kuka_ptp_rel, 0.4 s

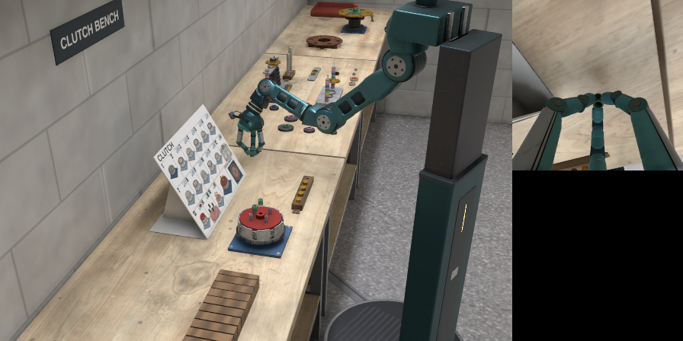R joints -4 39 69 34 -86 126, 610 103 905, -1 0 -100, -45 -89 0, 12, tips 0 -13 152, 13 7 152, -13 7 152. Torso joints 694. Base. Camera -763 1592 1905, 59 -65 -47, -75 -67 -2

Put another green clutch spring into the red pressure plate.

PTP_REL {A1 -8.15, A2 -6.98, A3 16.24, A4 0.72, A5 -9.20, A6 4.10}
GRIP(0.0)
